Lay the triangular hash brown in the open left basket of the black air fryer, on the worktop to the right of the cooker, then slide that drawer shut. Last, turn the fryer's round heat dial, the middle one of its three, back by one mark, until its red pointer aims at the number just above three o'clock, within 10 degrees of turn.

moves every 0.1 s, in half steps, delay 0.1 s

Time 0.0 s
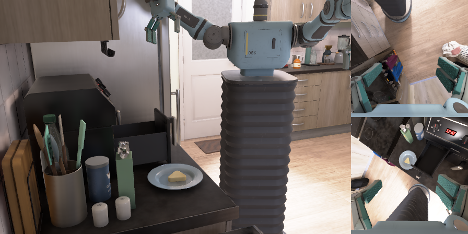C516 R490508536502591459426529561120e485470618 L643532472500600500600500494120e647486531

hold
R500504500 L500506500
R500518500e498518501 L500518500e500516500
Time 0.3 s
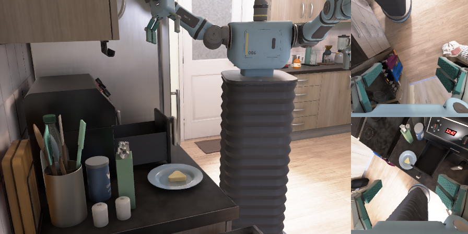C516 R490508536502591459426529561120e485470618 L643532472500600500600500494120e647486531

R500534500e500534500 L500532500e500532500
R500544500e501544502 L501544502e500542500
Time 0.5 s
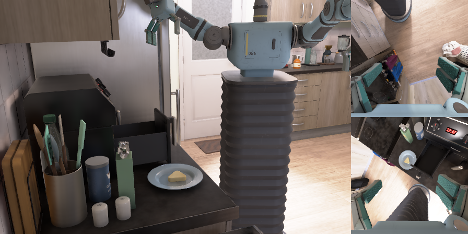C516 R490511536502591459426529561120e485471618 L643535472500600500600500494120e647486531

R500536500e507536502 L500536500e501542502
R501522502e507524502 L500524500e500534500
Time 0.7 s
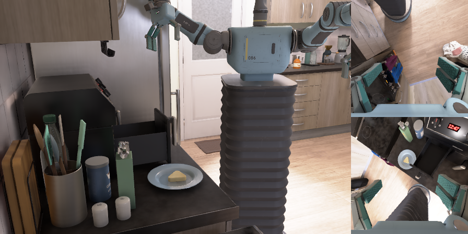C516 R490516536502591459426529561120e485477618 L643540472500600500600500494120e647491531

Le501516502
R501498502
